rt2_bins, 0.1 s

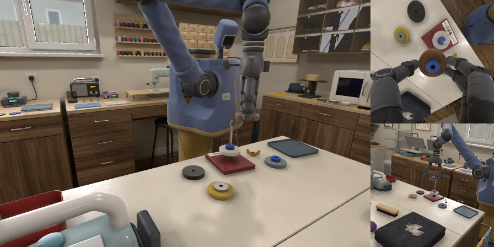R 587 -551 1085, 1 0 -100, -50 87 -1, 62, tips 0 -43 176, 15 42 178, -15 42 178. Base. Camera 920 -1146 1242, -69 67 -29, 69 72 1

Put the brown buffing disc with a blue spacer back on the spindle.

0 117 129 125 128 128 128 175 128 128 128 128 128 128 128 128 128 128 128 128
